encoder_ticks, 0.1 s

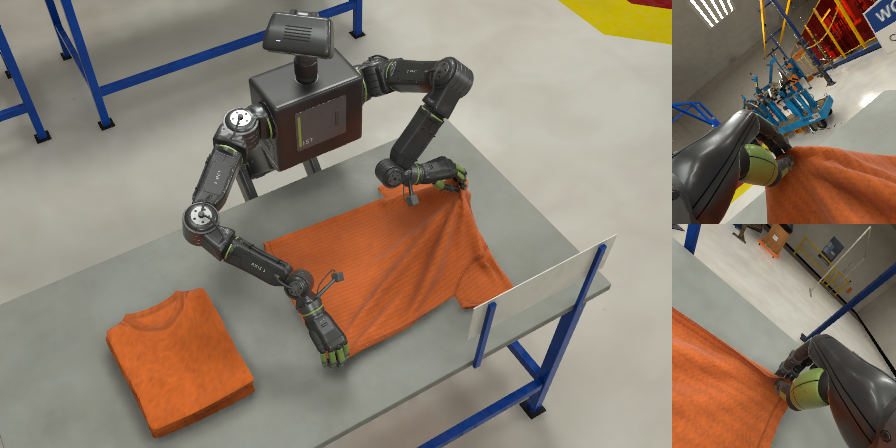R joints 81 48 -96 82 47 -37 53, 651 -269 32, 21 2 -98, 97 9 21, 0, tips 16 44 122, 20 57 126, 4 56 125, -12 51 122, -28 53 109. L joints 123 13 -135 116 -94 115 -19, 428 247 177, 15 56 -82, -21 -79 -58, 0, tips 16 -44 122, 21 -59 125, 4 -59 125, -13 -55 122, -28 -57 109. Torso joints 354. Base. Camera 1496 -744 1721, -56 31 -77, 50 86 -1
2967,2597,955,2985,2583,1623,2646,0,16,44,122,20,57,126,4,56,125,-12,51,122,-28,53,109,3452,2193,518,3367,981,3360,1833,0,16,-44,122,21,-59,125,4,-59,125,-13,-55,122,-28,-57,109,354,0,0,2048

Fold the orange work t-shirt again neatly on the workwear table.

2967,2597,955,2985,2583,1623,2646,0,18,59,115,20,44,121,4,51,123,-12,52,122,-28,54,109,3452,2192,518,3366,981,3361,1833,0,16,-54,118,21,-52,123,4,-56,123,-13,-55,121,-28,-57,109,354,0,0,2048
